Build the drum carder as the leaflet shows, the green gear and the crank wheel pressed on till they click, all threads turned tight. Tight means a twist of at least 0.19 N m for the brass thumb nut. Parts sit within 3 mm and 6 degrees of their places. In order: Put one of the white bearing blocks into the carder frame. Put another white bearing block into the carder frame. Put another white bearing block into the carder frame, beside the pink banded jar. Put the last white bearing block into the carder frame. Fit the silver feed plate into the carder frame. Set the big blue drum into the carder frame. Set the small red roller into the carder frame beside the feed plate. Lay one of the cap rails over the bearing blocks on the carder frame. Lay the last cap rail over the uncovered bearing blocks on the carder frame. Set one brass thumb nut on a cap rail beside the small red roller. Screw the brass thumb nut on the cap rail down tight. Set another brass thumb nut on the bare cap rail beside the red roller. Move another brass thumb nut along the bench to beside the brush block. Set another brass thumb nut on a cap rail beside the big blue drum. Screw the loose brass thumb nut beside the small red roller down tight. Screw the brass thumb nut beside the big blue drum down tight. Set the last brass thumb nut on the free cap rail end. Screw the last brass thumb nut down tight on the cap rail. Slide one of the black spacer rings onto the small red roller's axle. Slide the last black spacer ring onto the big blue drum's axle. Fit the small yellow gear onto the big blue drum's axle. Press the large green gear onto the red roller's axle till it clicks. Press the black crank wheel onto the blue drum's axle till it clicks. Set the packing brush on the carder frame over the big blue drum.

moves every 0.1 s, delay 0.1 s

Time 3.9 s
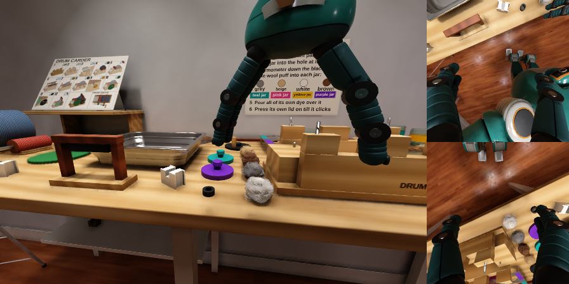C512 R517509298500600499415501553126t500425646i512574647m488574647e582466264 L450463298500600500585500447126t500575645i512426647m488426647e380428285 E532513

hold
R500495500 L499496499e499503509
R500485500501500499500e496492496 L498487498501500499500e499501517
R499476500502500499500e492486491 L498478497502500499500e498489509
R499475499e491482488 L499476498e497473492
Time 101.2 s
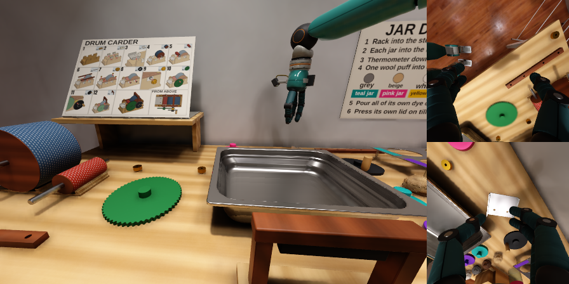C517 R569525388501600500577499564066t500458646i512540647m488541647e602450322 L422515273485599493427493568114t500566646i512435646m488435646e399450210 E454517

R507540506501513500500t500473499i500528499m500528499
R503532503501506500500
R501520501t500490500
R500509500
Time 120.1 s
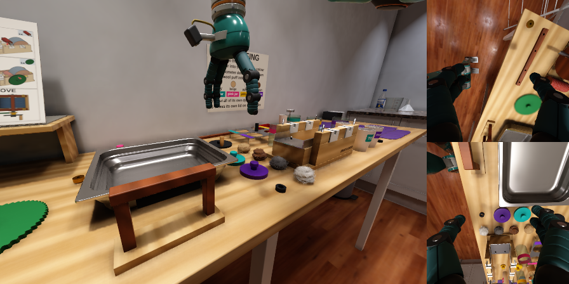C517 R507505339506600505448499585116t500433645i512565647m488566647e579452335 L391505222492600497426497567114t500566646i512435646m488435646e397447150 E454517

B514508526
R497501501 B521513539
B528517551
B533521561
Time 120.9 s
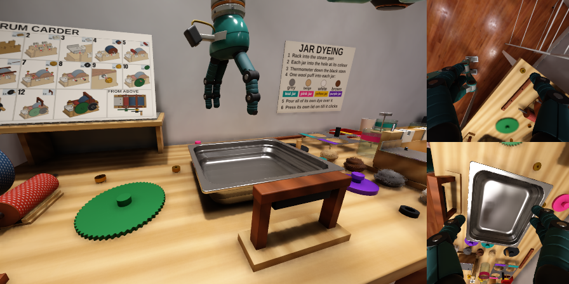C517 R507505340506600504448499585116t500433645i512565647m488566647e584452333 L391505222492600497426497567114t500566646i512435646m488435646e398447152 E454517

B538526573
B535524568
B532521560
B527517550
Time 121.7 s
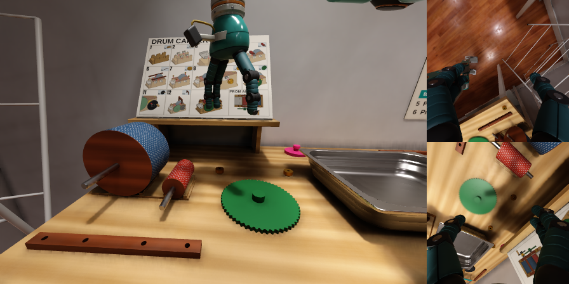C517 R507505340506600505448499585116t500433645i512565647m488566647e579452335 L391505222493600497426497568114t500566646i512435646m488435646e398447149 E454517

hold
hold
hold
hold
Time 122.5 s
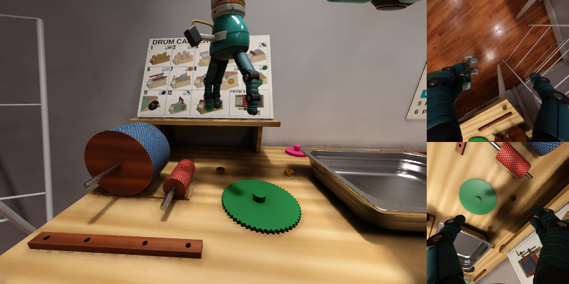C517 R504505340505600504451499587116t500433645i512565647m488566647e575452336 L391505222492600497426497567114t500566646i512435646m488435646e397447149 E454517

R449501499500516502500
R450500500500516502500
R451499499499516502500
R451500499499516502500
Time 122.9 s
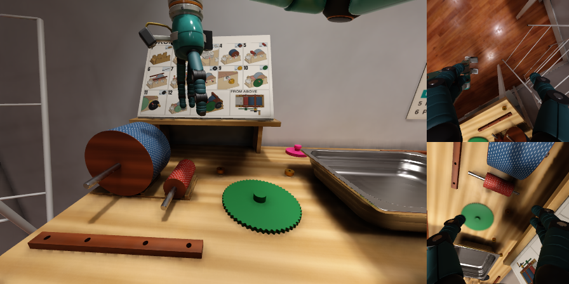C517 R482505339504600503473498596116t500433645i512565647m488566647e555455340 L391505222492600497426497567114t500566646i512435646m488435646e398447149 E454517

R451500499500516502500
R451500499500516503500
R451500499500516503500e457499492
R454500499500516502500
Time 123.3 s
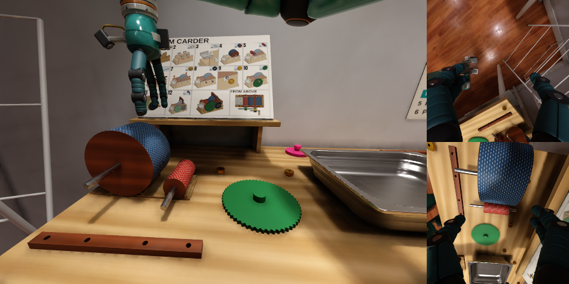C517 R461506339502600501497499600116t500433645i512565647m488566647e535456338 L391505222492600496426497567114t500566646i512435646m488435646e398447149 E454517

R465500499500511502500
R479500500500507501500
R491500501
R496500500500501501500
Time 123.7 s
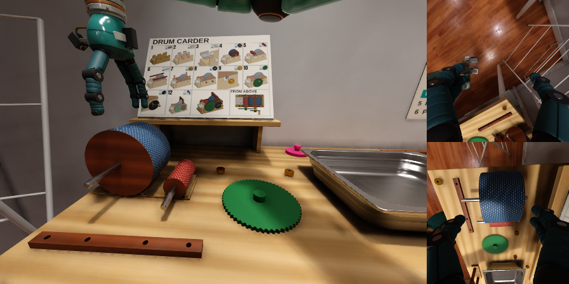C517 R450505339501600501510499600116t500433645i512565647m488566647e524456335 L391505222492600497426497567114t500566646i512435646m488435646e398447149 E454517

hold
hold
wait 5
R501500500
hold
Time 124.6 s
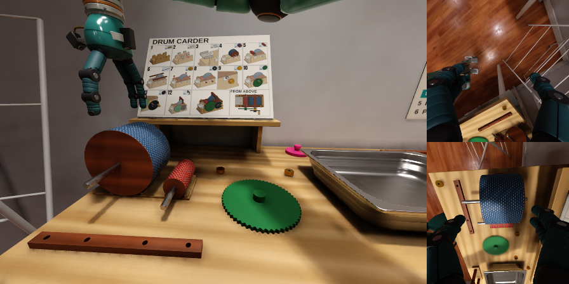C517 R450505339500600501510499600116t500433645i512565647m488566647e524456336 L391505222492600497426497567114t500566646i512435646m488435646e397447149 E454517

hold
hold
R502510504
R503520508
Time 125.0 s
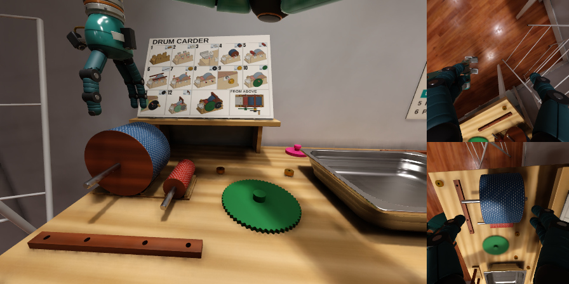C517 R451508340500600501510499600116t500433645i512565647m488566647e525457336 L391505222492600497426497567114t500566646i512435646m488435646e398447149 E454517

R502524508
R500522505
R500522502
R500520500
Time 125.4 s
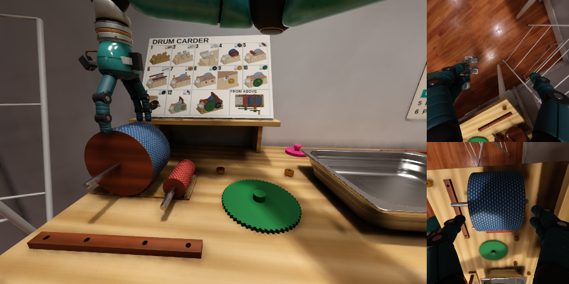C517 R451517342500600501510499600116t500433645i512565647m488566647e526462337 L391505222492600497426497567114t500566646i512435646m488435646e398447149 E454517

R500512499
R500504500
hold
hold
Rt500505500i500496500m500496500
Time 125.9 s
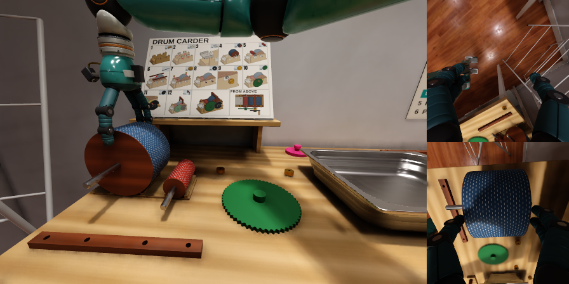C517 R451520342500600501510499600114t500434645i512565647m488565647e526464337 L391505222492600497426497567114t500566646i512435646m488435646e398447149 E454517

Ri500495500m500495500
Rt500505500m500495500
Rt500503500i500495500m500495500
Ri500495500m500495500
Rt500502500i500495500m500495500
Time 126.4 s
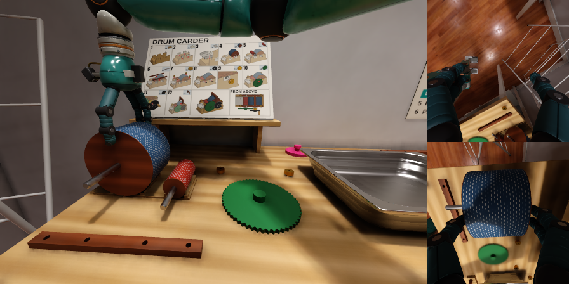C517 R451520342500600501510499600102t500439645i512558647m488559647e526464337 L391505222492600497426497567114t500566646i512435646m488435646e397447149 E454517

Rt500503500i500495500m500495500
Rt500503500i500495500m500495500
Rt500502500i500499500m500495500
Rt500508502i500493501m500493501
Rt500527500i500479500m500480500
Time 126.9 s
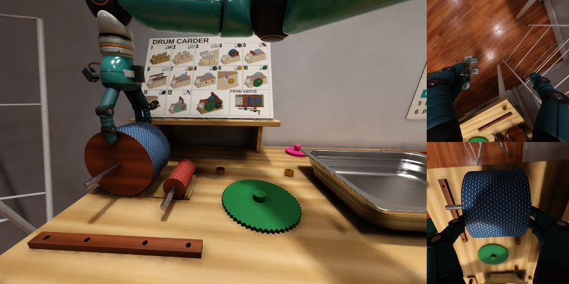C517 R451520342500600501510499600097t500441645i512555647m488555646e526464337 L391505222492600497426497567114t500566646i512435646m488435646e397447149 E454517

Rt500544495i500466498m500466498
Rt500548492i500462496m500462496
Rt500549491i500460495m500460495
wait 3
R500487500
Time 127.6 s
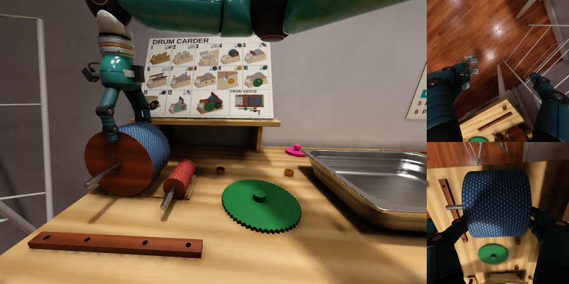C517 R451520342500600501510499600093t500444646i512554647m488554647e526464337 L391505222492600497426497567114t500566646i512435646m488435646e397447149 E454517

R500472500
R499455500e498476495
R501447499e498473494
R507451498500497500500e503476496
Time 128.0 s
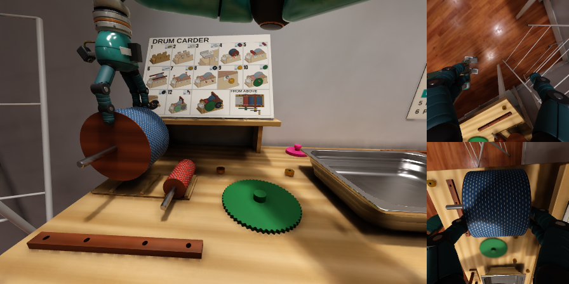C517 R451505342500600501510499599093t500444646i512554647m488554647e526456336 L391505222492600497426496567114t500566646i512435646m488435646e398447149 E454517

R513460498500495500500e509482499
R520466499500494500500e516484502
R526470499500494500500e522486503
R533478499500492499500e529491505
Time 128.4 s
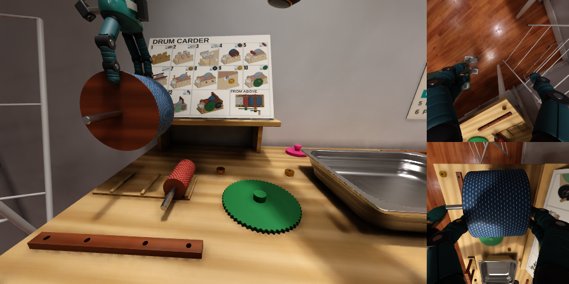C517 R459491341500600501502499600093t500444646i512554647m488554647e532450336 L391505222493600497426497567114t500566646i512435646m488435646e398447149 E454517

R539481498500491500500e536493506
R544488498500490500500e542495505
R548491498500490499500
R550492498500490499500
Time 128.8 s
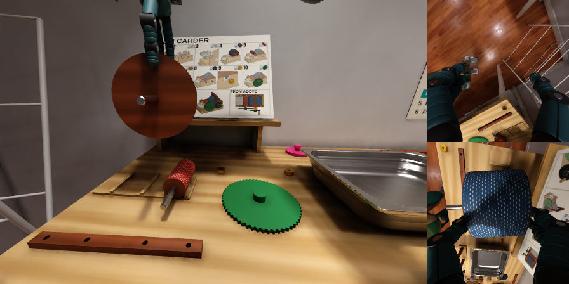C517 R477485341500600502487498599093t500444646i512554647m488554647e550448338 L391505222492600497426497567114t500566646i512435646m488435646e398447149 E454517

R546494498499491499500
R529495499499494500500
R510496499
hold
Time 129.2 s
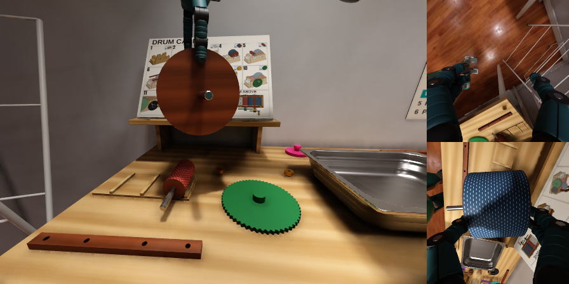C517 R490484340500600501478499598093t500444646i512554647m488554647e562448338 L391505222492600497426497567114t500566646i512435646m488435646e397447149 E454517

hold
hold
hold
B498498496
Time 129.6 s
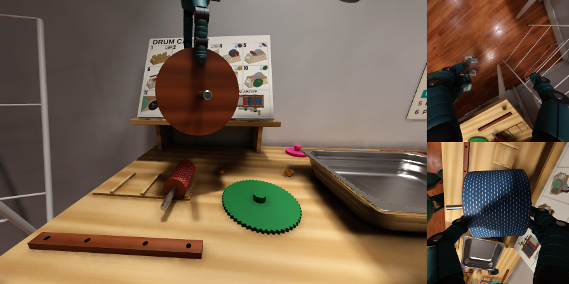C517 R490484340500600501478499598093t500444646i512554647m488554647e562448338 L391505222492600497426497567114t500566646i512435646m488435646e398447149 E454517

B494495485
R501497500 B488490470
B481484454
B476480442
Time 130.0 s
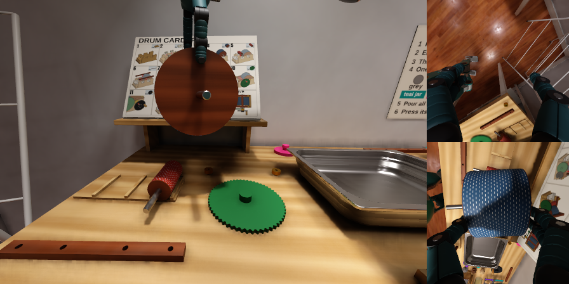C517 R490484340500600501478499598093t500444646i512554647m488554647e563448338 L391506222493600497426497567114t500566646i512435646m488435646e398447149 E454517

B472477434
B471476430
B471477430
B472478434
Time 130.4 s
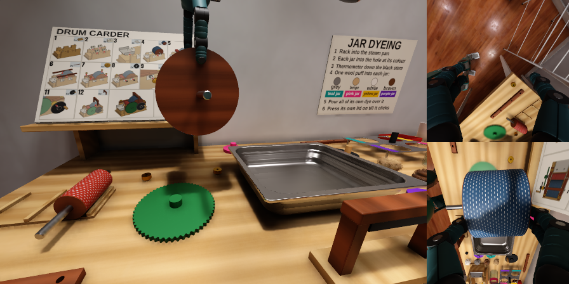C517 R490485340500600501478499598093t500444646i512554647m488554647e562448337 L391505222493600496426497567114t500566646i512435646m488435646e397447149 E454517

B476481442
B481485454
B487489468
B494494485
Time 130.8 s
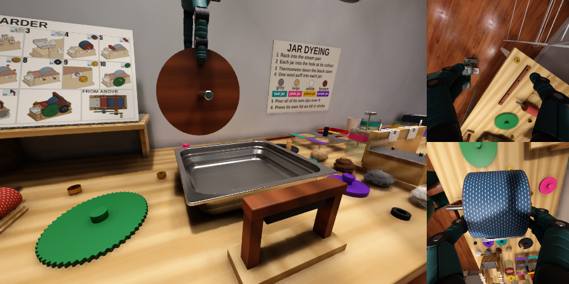C517 R490485340500600501478499598093t500444646i512554647m488554647e561448338 L391505222492600496426497567114t500566646i512435646m488435646e397447149 E454517

B498497491
B498493484
B494486469
B490479453
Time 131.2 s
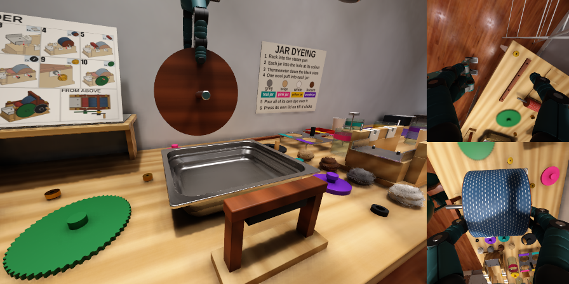C517 R490484340500600501478499598093t500444646i512554647m488554647e563448338 L391506222493600497426497567114t500566646i512435646m488435646e399447150 E454517

B487474441
B486471433
B485469429
B485469428
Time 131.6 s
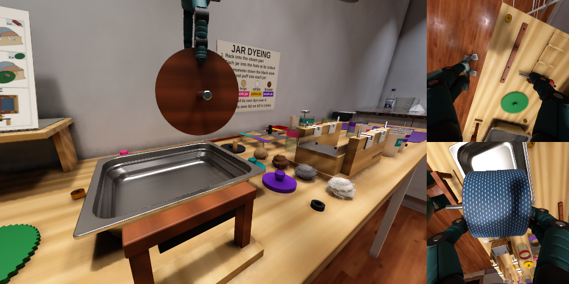C517 R490485340500600501478499598093t500444646i512554647m488554647e562448338 L391505222493600496426497568114t500566646i512435646m488435646e398447149 E454517

B486471432
B487474438
B489477447
B492483460
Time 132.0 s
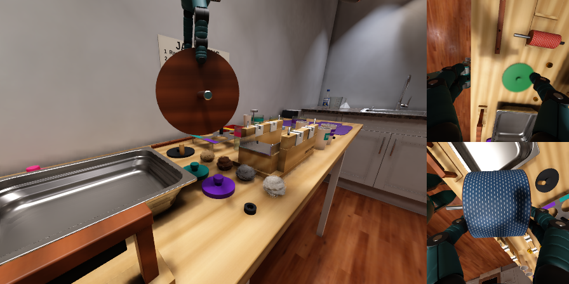C517 R490485340500600501478499598093t500444646i512554647m488554647e562448337 L391505222492600496426497567114t500566646i512435646m488435646e397447149 E454517

B495489474
B498495489
hold
hold
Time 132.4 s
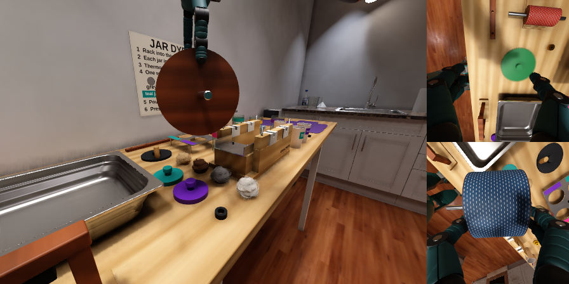C517 R490485340500600501478499598093t500444646i512554647m488554647e562448338 L391505222492600496426497567114t500566646i512435646m488435646e397447149 E454517

hold
hold
hold
R516491515500495500500
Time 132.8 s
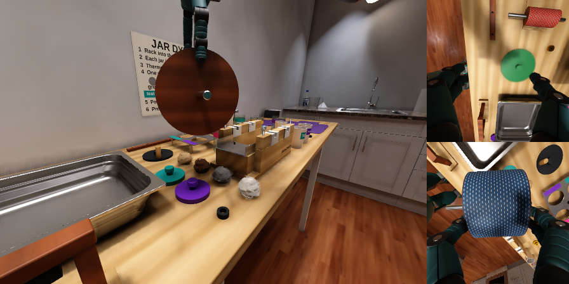C517 R491484341500600500477500597093t500444646i512554647m488554647e562448338 L391505222492600497426497567114t500566646i512435646m488435646e398447149 E454517

R532486530500490500500
R541487539500488500500
R541492538501488500500
R540495538501488500500
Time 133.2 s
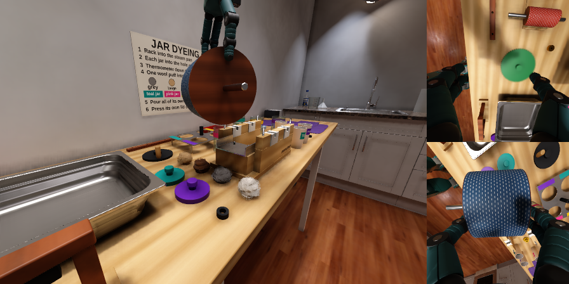C517 R505481355500600500463500593093t500444646i512554647m488554647e573448335 L391505222492600497426497567114t500566646i512435646m488435646e397447149 E454517

R539495538501488500500
R538496538500487500500
R539496538500487500500
R540497538501488500500
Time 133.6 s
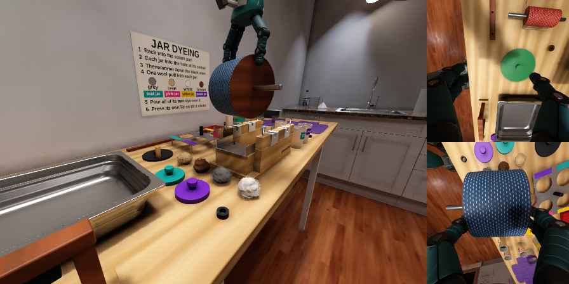C517 R523481371499600500446500584093t500444646i512554647m488554647e582449333 L391505222493600497426497567114t500566646i512435646m488435646e398447149 E454517

R539497537501488500500e509497495
R539498537501488500500
R537499535501488500500
R532508531501490500500
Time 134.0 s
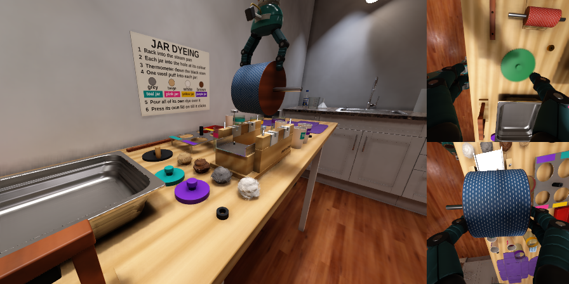C517 R540481387499600500432499573093t500444646i512554647m488554647e584449332 L391505222492600497426497567114t500566646i512435646m488435646e398447149 E454517

R525514525501492500500
R514516514501495500500
R504513504
R499507499
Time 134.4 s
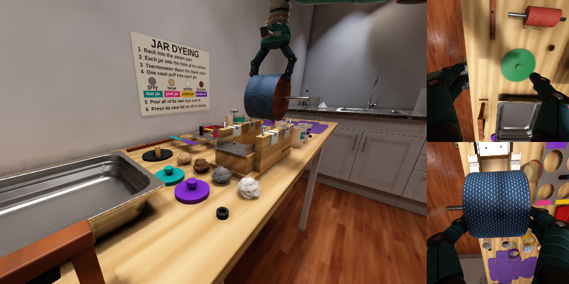C517 R547489394499600500427499568093t500444646i512554647m488554647e585451332 L391505222492600496426497567114t500566646i512435646m488435646e398447149 E454517

R499501498
R499498499500500500500
hold
hold
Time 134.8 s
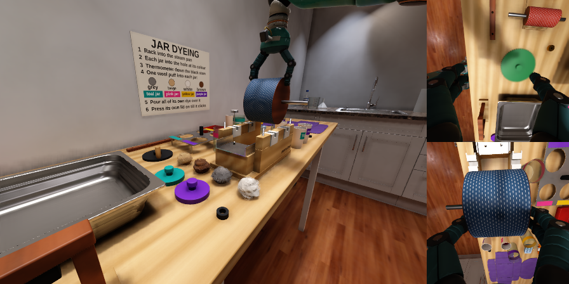C517 R547490394499600500427499568093t500444646i512554647m488554647e585452332 L391505222492600497426497567114t500566646i512435646m488435646e398447149 E454517

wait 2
R500496499
hold
R499495498
hold
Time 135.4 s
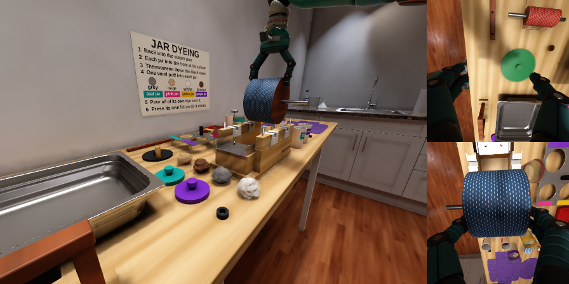C517 R546490394499600500427499568093t500444646i512554647m488554647e585451332 L391505222492600496426497567114t500566646i512435646m488435646e398447149 E454517

hold
hold
R500499499499500499500
R501500499499500498500
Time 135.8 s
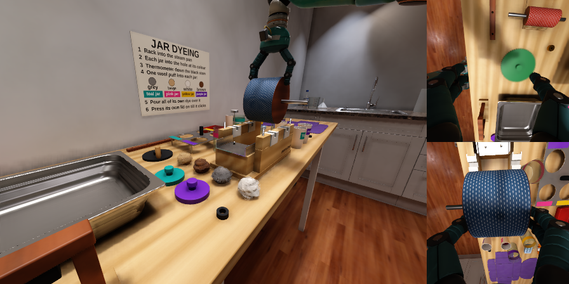C517 R546490394500600500427500568093t500444646i512554647m488554647e585452332 L391505222492600497426497567114t500566646i512435646m488435646e398447149 E454517

hold
hold
R500497498
hold
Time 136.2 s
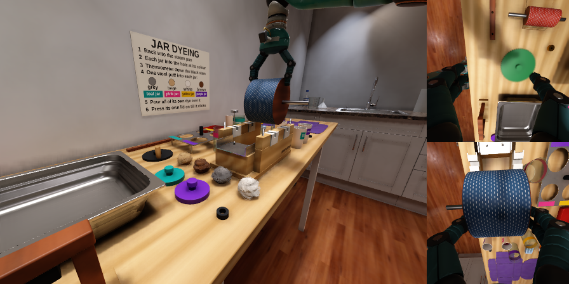C517 R547490394501600500427501568093t500444646i512554647m488554647e585452332 L391505222492600496426497567114t500566646i512435646m488435646e398447149 E454517

R500497499
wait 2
R500498500
R499499500
R499501500
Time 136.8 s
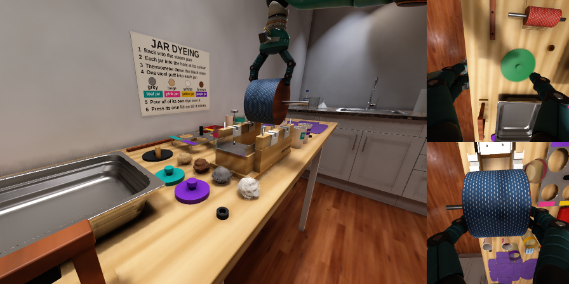C517 R547491394501600500427501568093t500444646i512554647m488554647e585452333 L391505222492600497426497567114t500566646i512435646m488435646e398447149 E454517

R500501499
R500501499
R500500499
R500499499
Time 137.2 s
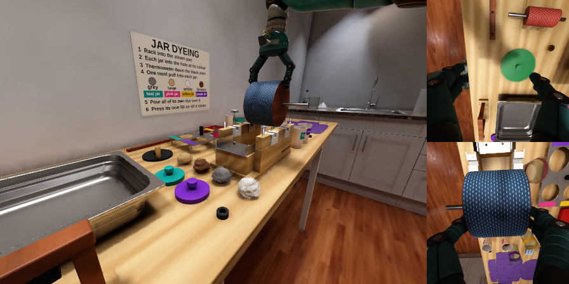C517 R547493394501600500427501568093t500444646i512554647m488554647e585452333 L391505222492600496426497567114t500566646i512435646m488435646e398447149 E454517

hold
hold
R500505499
R500515499
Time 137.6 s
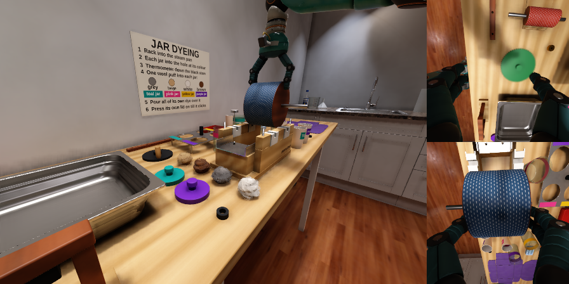C517 R547493394501600500427501568093t500444646i512554647m488554647e585453332 L391505222492600497426497567114t500566646i512435646m488435646e398447149 E454517

R500519499
R500517499
R500517499
R499518499
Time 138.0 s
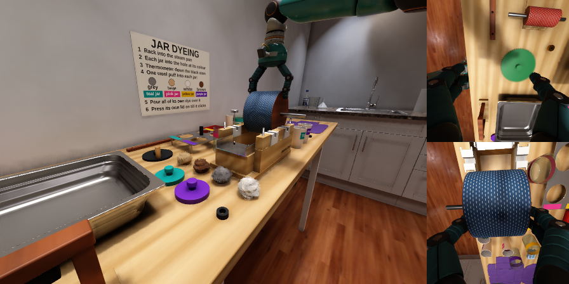C517 R547502394501600500427501568093t500444646i512554647m488554647e587455332 L391505222492600496426497567114t500566646i512435646m488435646e398447149 E454517

R499518500
R500516500
R500510499
R500504499
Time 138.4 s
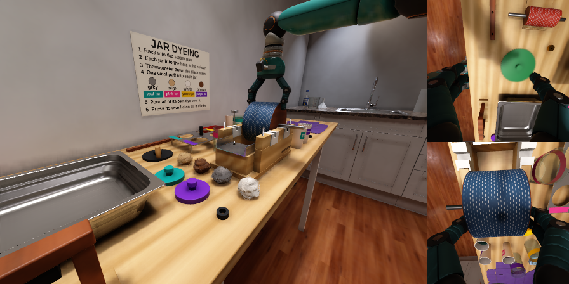C517 R547512394501600499426501568093t500444646i512554647m488554647e588457332 L391505222492600496426497567114t500566646i512435646m488435646e398447149 E454517

hold
R500498499
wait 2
E506500
E524500
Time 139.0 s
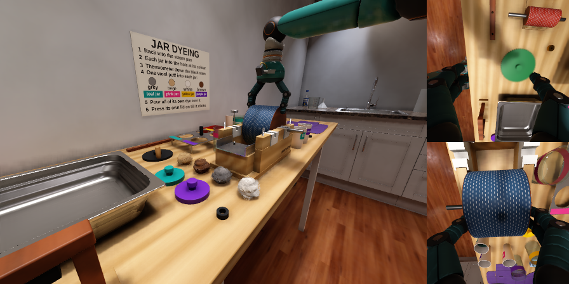C517 R547512394501600500427501568093t500444646i512554647m488554647e589457332 L391505222492600497426497568114t500566646i512435646m488435646e398447149 E454517

E551500
E582500
E611500
E635500
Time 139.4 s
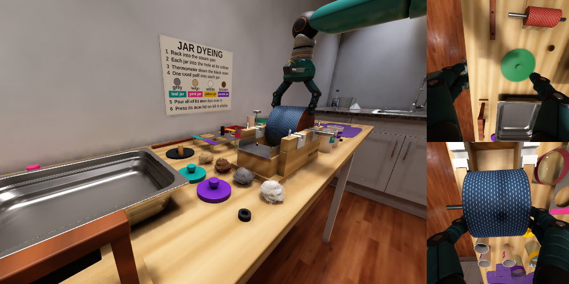C517 R592512372500600499450501586093t500444646i512554647m488554647e614457301 L392505254492600499449497586114t500566646i512435646m488435646e377447182 E471517

E652500
E661500
E662500
E654500
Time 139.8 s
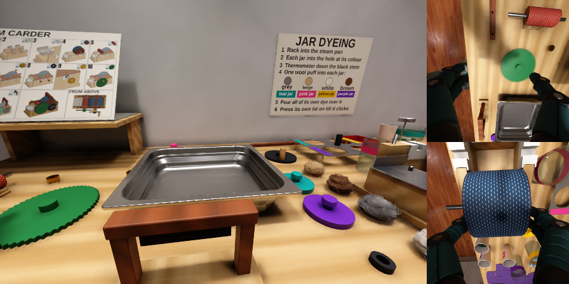C517 R653512297500600499505501600093t500444646i512554647m488554647e632457226 L421505308492600504505497600114t500566646i512435646m488435646e369447256 E505517

E639500
E616500
E587500
E553500
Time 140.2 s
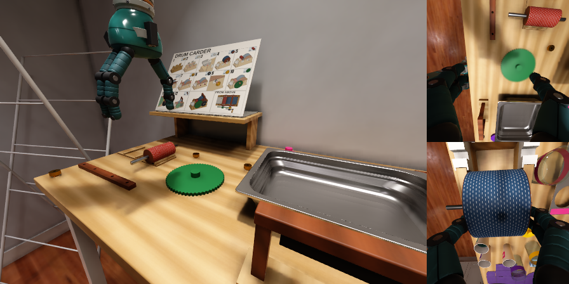C517 R661512194500600499563501578093t500444646i512554647m488554647e602457148 L480505339496600507563497578114t500566646i512435646m488435646e408447327 E541517

hold
hold
hold
hold
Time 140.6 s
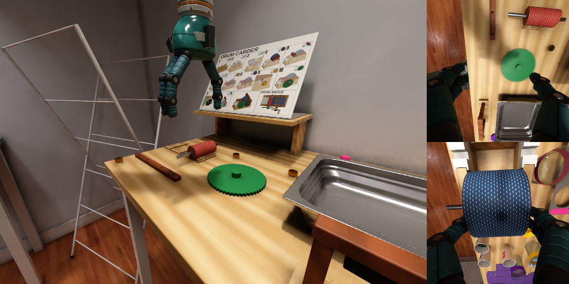C517 R657512179500600499570501572093t500444646i512554647m488554647e594457139 L490505340497600508570497572114t500566646i512435646m488435646e417447335 E546517

hold
hold
Rt500542494i500465497m500465497 L499506521499500500500
R500500500t500518500i500485500m500485500 L499513542498500499500
Rt500499500i500501500m500501500 L499516552497501499500
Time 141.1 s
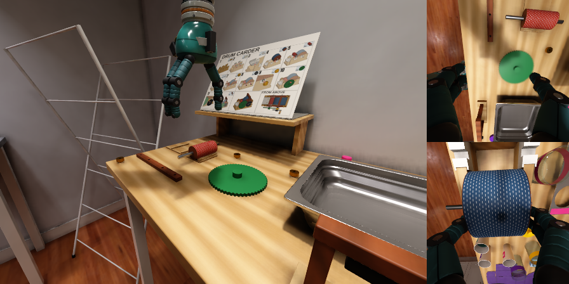C517 R657513179500600500570501571094t500443645i512554647m488554647e594457139 L490508348497600506570498572114t500566646i512435646m488435646e417449336 E546517

R499498501t500498500i500502500m500502500 L499516552497501499500
R499490500t500498500i500503500m500503500 L500515550498501499500
R500481499t500497500i500504500m500504500 L500516549499500499500
R500471499t500492500i500509500m500509500 L500517549499500499500
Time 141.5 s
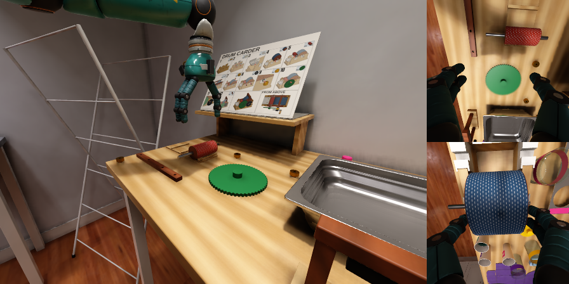C517 R657507179500600500570500571102t500439645i512558647m488558647e594456139 L489516373498600501570500571114t500566646i512435646m488435646e423454338 E546517

R499467500t500494500i500507500m500507500 L500518547498501499500
R500477501t500497500i500503500m500503500 L500523540
R500492500t500501500 L500528531500500499500
Re500496501 L501526517500500499500
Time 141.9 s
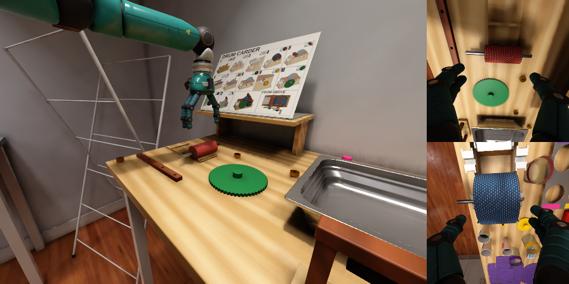C517 R657499179500600500570501571111t500435645i512563647m488563647e594454141 L489525387499600499571502571114t500566646i512435646m488435646e432461341 E546517

L501518506
L500509500
L500504499
hold
